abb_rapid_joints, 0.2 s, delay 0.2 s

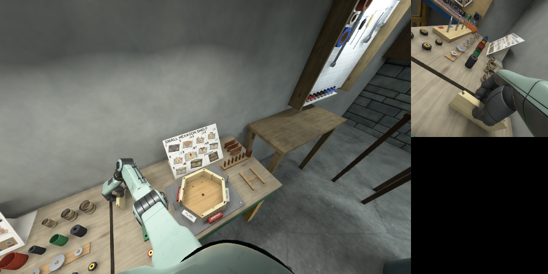R joints -70 47 37 36 -73 -77, 193 684 77, 0 0 -100, -76 65 0, 12, tips 19 41 148, 31 72 150, 8 73 149, -13 49 75. Torso joints 757. Base. Head 28 42. Camera 104 39 904, 66 34 -67, 46 -89 0
MoveAbsJ [-70.5,46.7,37.2,36.1,-72.7,-76.9], vmax, fine, tool0;
g_MoveTo 12.0;
Set_thumb [19.2,41.2,148.2];
Set_index [31.3,72.1,150.3];
Set_middle [7.8,72.6,149.3];
Set_ring [-13.4,48.6,75.0];
Set_torso [756.5];
Set_base [0.0,0.0,0.0];
Set_head [27.6,42.0];

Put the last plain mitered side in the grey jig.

MoveAbsJ [-70.4,45.9,40.6,35.7,-74.9,-75.3], vmax, fine, tool0;
g_MoveTo 0.4;
Set_thumb [22.2,66.7,138.2];
Set_index [27.9,57.3,145.3];
Set_middle [6.8,59.6,144.3];
Set_ring [-13.4,49.8,70.6];
